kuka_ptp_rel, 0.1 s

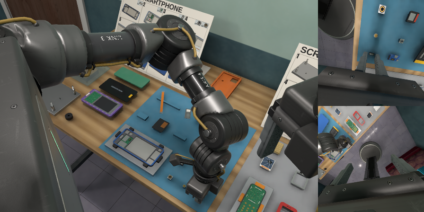R joints 129 17 -85 120 -84 41 -163, 375 -96 482, 0 0 -100, 0 -100 0, 110. L joints 74 16 -111 100 -67 -20 110, 425 122 20, 1 0 -100, 89 46 0, 22. Torso joints 830. Base. Camera 162 -170 787, 29 62 -73, 90 -43 -1

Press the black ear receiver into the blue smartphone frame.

L: PTP_REL {A1 -0.06, A2 0.40, A3 0.17, A4 0.04, A5 0.38, A6 0.23, A7 -0.53}
L: GRIP(18.0)
